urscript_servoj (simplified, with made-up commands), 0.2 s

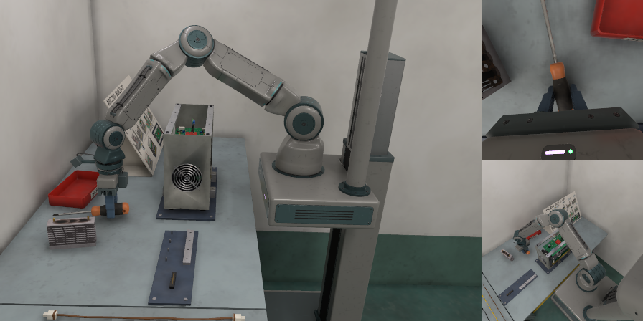R joints 9 56 38 91 -44 49 45, 603 155 29, 0 0 -100, 4 -100 0, 31. Torso joints 504. Base. Camera 320 1250 639, -6 -92 -38, -100 4 6
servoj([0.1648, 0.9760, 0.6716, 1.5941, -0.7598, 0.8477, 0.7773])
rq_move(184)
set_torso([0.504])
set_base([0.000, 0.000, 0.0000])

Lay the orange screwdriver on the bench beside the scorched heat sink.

servoj([0.1310, 0.9790, 0.6794, 1.5896, -0.7654, 0.8545, 0.8380])
rq_move(195)
set_base([0.000, 0.000, -0.0001])
